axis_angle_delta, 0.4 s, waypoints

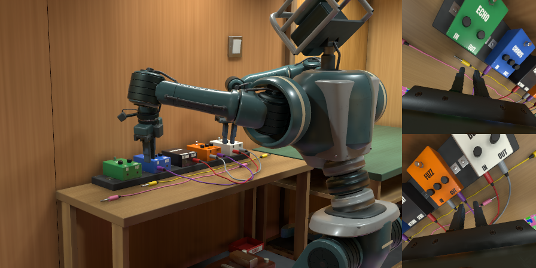R 527 -160 100, 11 1 -99, -39 -92 -5, 20. L 529 219 98, 13 -14 -98, 37 -91 18, 20. Base. Camera -710 1244 465, 69 -70 -18, -71 -70 1

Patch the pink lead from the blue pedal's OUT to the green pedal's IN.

right position: -1.7 -1.3 0.2; rotation: -0.02 0.04 -1.00 24.5
left position: -1.6 6.5 0.1; rotation: 0.12 0.12 0.98 24.1
base: 0.0 0.0 0.0
